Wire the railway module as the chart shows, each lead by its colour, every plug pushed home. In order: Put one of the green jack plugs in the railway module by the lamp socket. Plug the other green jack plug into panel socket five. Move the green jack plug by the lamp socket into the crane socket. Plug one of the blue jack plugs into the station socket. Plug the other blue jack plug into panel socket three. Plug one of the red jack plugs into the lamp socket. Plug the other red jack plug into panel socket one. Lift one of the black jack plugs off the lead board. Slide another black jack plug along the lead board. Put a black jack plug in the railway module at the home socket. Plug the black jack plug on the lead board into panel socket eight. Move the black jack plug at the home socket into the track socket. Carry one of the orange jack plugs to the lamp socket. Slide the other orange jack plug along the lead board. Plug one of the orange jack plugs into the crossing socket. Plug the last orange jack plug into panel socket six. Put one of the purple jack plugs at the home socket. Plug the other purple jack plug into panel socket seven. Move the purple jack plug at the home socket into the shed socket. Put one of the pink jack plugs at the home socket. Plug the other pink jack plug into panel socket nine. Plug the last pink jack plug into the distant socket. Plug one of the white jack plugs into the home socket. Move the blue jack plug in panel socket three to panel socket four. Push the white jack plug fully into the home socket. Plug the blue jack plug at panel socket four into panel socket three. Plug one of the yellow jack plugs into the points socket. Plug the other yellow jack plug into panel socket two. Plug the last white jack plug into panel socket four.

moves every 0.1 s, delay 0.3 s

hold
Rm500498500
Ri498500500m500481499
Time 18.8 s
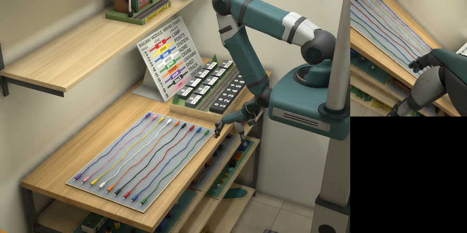C531 R555783678500600499416500554096t515488623i521606624m504606625e545653688

Ri496500500m500456485
Ri495500500m501445462
Rm502459456
Ri498500500m502483469
hold
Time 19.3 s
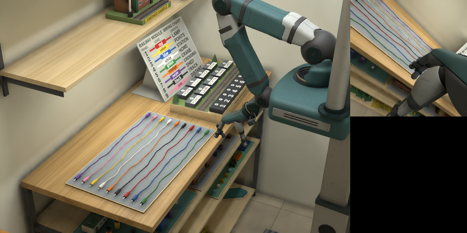C531 R555783678500600499416500554080t515488623i517606624m504561609e545653688

Rm500499494
Rm500500496
Rm500500497 B500500498
B500500493
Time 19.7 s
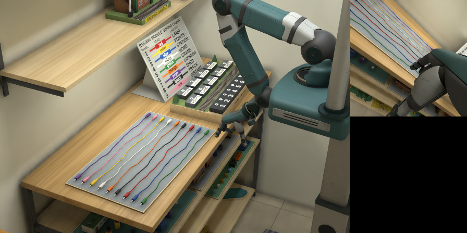C531 R555783678500600499416500554072t515488623i516605624m506544577e545653688

B500500485
B500500476
B500500469
B500500462
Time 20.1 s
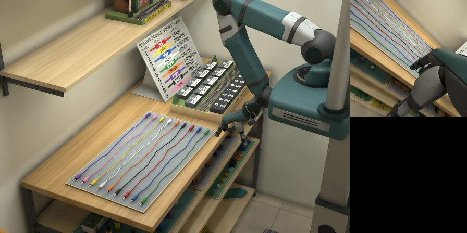C531 R556783679500600499417500556072t515488623i516605624m506544575e546653690

B500500455
R500500501 B500500448
R501500501 B500500442
B500500436
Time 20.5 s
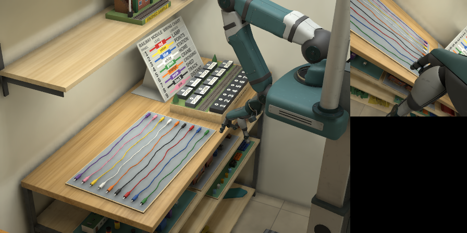C531 R561783686500600499423500564072t515488623i516605624m506544575e552653698

B500500431
B500500427
B500500423
B500500419
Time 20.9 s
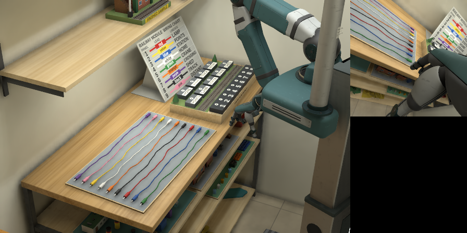C531 R573783699500600500438500579072t515488623i516605624m506544575e565653711

B500500416
B500500414
B500500413
B500500412
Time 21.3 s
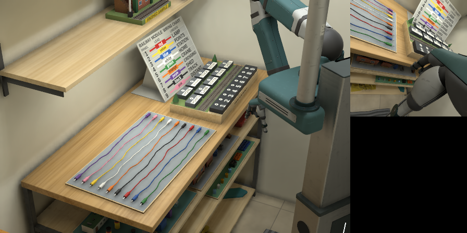C531 R587783709500600500456500590072t515488623i516605624m506544575e584653723

B500500413
B500500413
B500500414
B500500416
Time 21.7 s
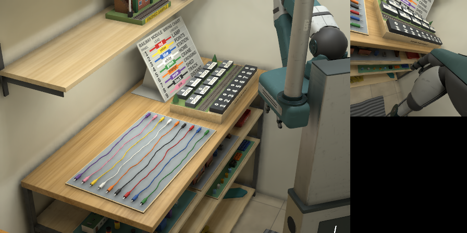C531 R606783717500600500479500598072t515488623i516605624m506544575e607653731

B500500420
B500500423
B500500427
B500500432
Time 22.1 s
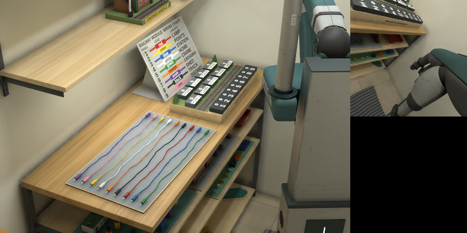C531 R626783720499600500504500600072t515488623i516605624m506544575e631653734

B500500438
B500500444
B500500450
B500500456
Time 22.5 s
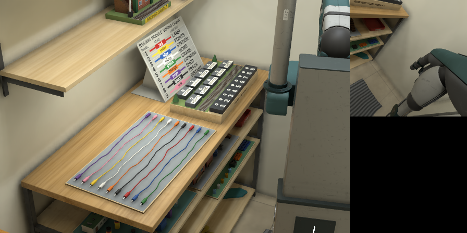C531 R643783719499600500523500597072t515488623i516605624m506544575e650653731

R500500500 B500500463
B500500471
B500500479
B500500486
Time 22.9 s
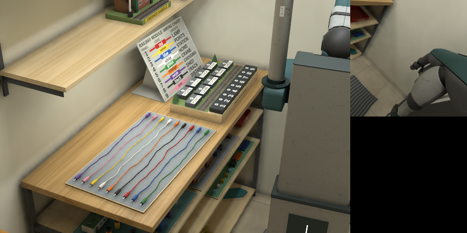C531 R654783716499600500536500593072t515488623i516605624m506544575e662653727

R499500500
B505500499
B515500501
R501500501 B527500501
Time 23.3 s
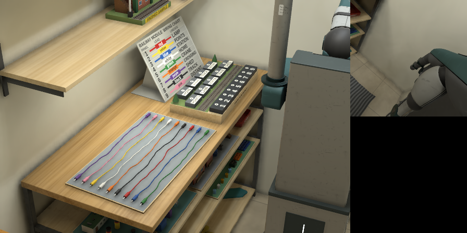C531 R657783715499600500540500592072t515488623i516605624m506544575e666653726

B538500501
B548500502
B557500502
B563500502
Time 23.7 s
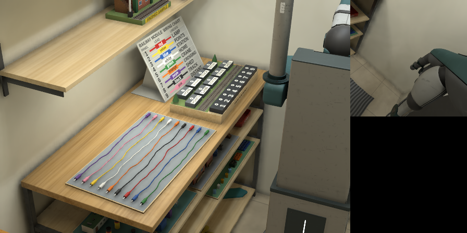C531 R662783726499600500540500592072t515488623i516605624m506544575e670653735

B567500502
B569500502
B568500502
B566500502
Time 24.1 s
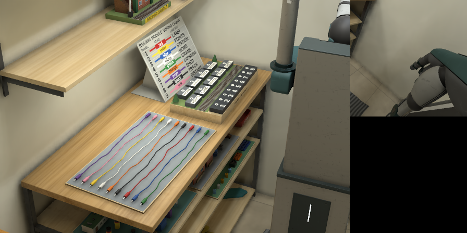C531 R672783750499600500539500592072t515488623i516605624m506544575e680653758

B561500502
B555500501
B547500501
B537500501
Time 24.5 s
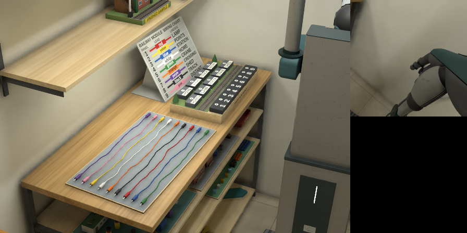C531 R681783773499600500539500592072t515488623i516605624m506544575e690653784

B525500501
B513500500
B504500502
B500500509
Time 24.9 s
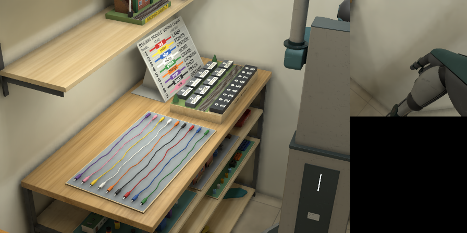C531 R688783788499600500539500592072t515488623i516605624m506544575e696652798

B499500520
B500500531
R499500501 B500500541
B500500550
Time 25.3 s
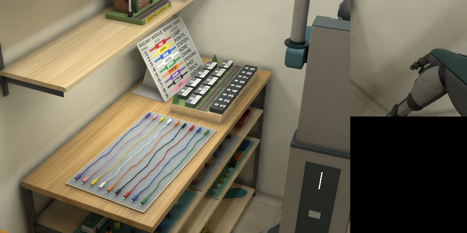C531 R686783789499600500536500593072t515488623i516605624m506544575e694653800

B500500558
B500500565
B500500571
B500500577
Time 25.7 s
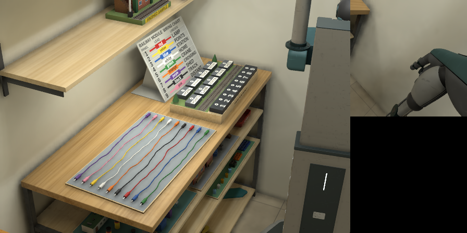C531 R674783792499600500523500597072t515488623i516605624m506544575e681652804

B500500581
B500500583
B500500584
B500500584
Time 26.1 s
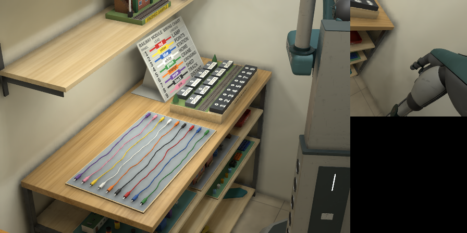C531 R656783793499600500501500600072t515488623i516605624m506544575e660652807

B500500583
B500500580
B500500576
B500500571
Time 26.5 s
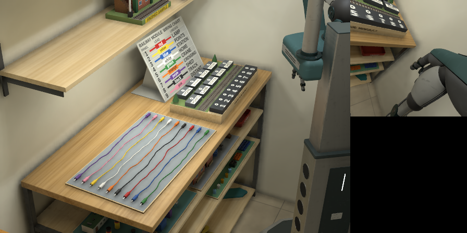C531 R636783790499600500477500597072t515488623i516605624m506544575e637652804

B500500565
B500500557
B500500549
B500500540
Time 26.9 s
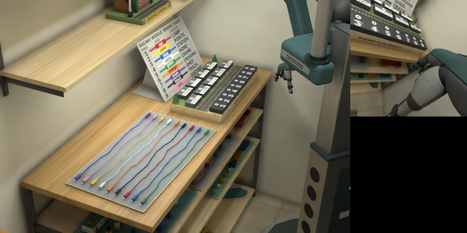C531 R620783783499600500458500591072t515488623i516605624m506544575e618652797

B500500530
B500500519
B500500509
R501500501
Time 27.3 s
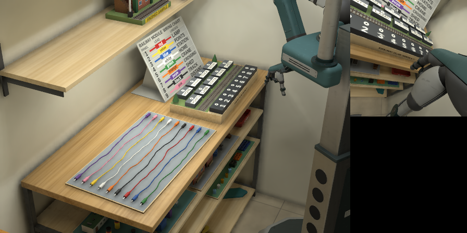C531 R611783777499600499446500584072t515488623i516605624m506544575e607652792

hold
R500500500
hold
hold
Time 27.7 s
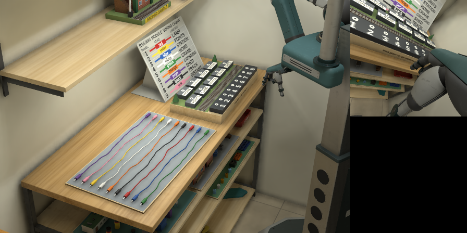C531 R610783777500600500446500584072t515488623i516605624m506544575e606652791

hold
R481499505500495500500t500509501i500491501
R461498510500490500500t500512501i500489501
R450497512500488500500t500513501i500487500
R450497512500489500500t500510497i499487491
R450497512500490500500t500511490i500486484
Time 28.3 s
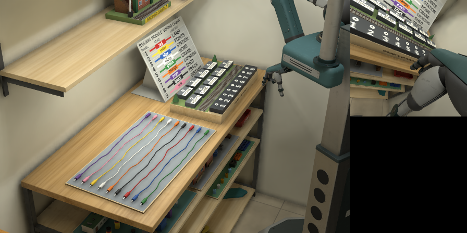C531 R605783779499600500442500581064t515493624i516599625m506544575e602649787

R450497512500491500500t501513483i501489484
R450497511500492500500i501490491
R450497511500493500500t500511491i501490497
R451497511500493501500t500511497i501489500
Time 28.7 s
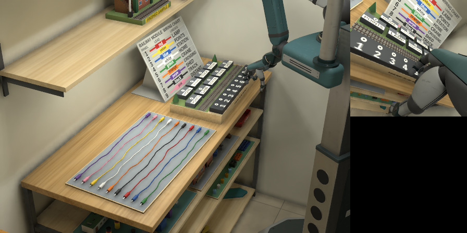C531 R585782784500600500430500571038t516509618i515580613m506544575e596642777

R454497510500494501500t501510499i501495500
R470498506t501507500i500498500
Rt500500499i501496498m500500499
R499499500t500497500i500498500m500500499
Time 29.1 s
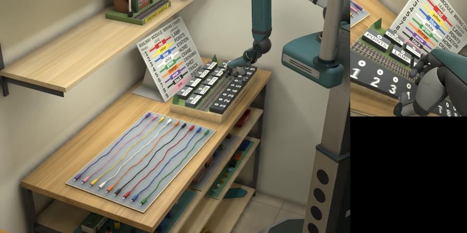C531 R565781789500600500423500564018t516523607i517568608m506544575e591640771

Rt500501500m500499500
Ri500500501m500500501
hold
Rt500506497i501493497m500500498
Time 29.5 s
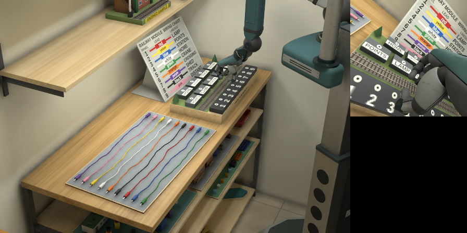C531 R560780790500600500422500563015t517524606i518565607m506544574e591640770

Rt500502499i500497499m500500499
Ri500501500m500500501
Rt500499501m500500501
Re504500497
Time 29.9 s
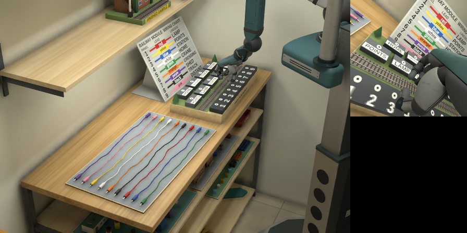C531 R559780790500600500422500563008t517530605i518562606m506543573e591640770

Re505500496
Re506500496
Re506500496
Re506500496
Re506500496
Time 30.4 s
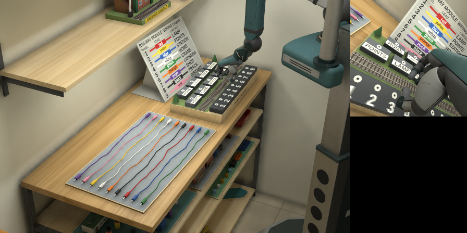C531 R559780790500600500422500563010t517529606i518565607m506543574e591640770

Re506500496
Re506500496
Re506500496
Re506500496
Re506500496
Re506500496
Re506500496
Re506500496
R500499500e503500497
Re506500496
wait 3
R493491482499498501500
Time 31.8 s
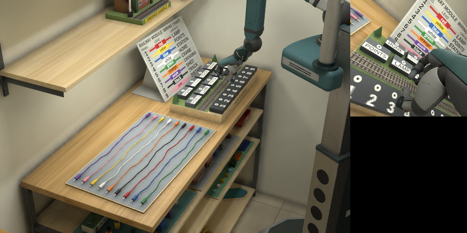C531 R559780790500600500422500563010t517529606i518565607m506543574e592640769

R486481464497496503500
R482476454497495503500
R482477453496494503500
R481477454496494503500
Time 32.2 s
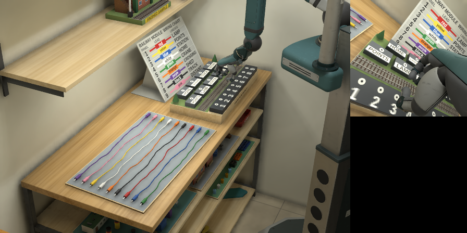C531 R557776783498600498420500560010t517529606i518565607m506543574e591636765

R481477454496494502500
R481477453495494502500
R481477453495494502500
R482477453495494502500
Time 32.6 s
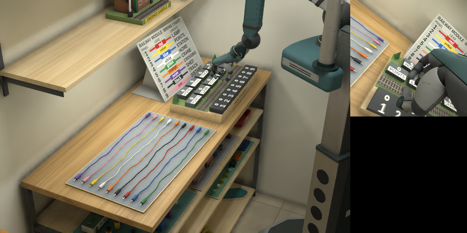C531 R549766765494600492415499553010t517529606i518565607m506543574e590627751

R483478456496494502500
R489486470497496501500
R495495486
hold
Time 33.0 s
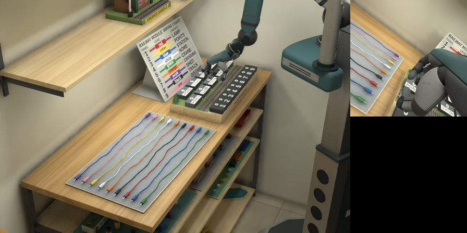C531 R542757746492599486411500546010t517529606i518565607m506543574e592620739

hold
hold
hold
R500501500
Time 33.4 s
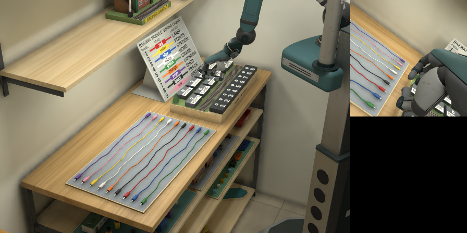C531 R540756743493599485411500545010t517529606i518565607m506543574e592619737

R500505501e501506500
R500511500e501511500
R500517500e501517500
R500521500e499521500
